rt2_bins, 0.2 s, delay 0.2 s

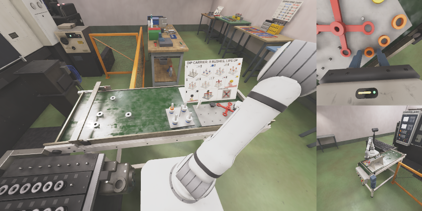R 350 -409 23, -1 1 -100, -63 -77 0, 42. Base. Head -6 48. Camera 2 142 597, 66 -7 -74, -10 -100 0

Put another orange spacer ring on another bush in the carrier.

0 128 128 128 128 128 128 255 128 128 128 128 128
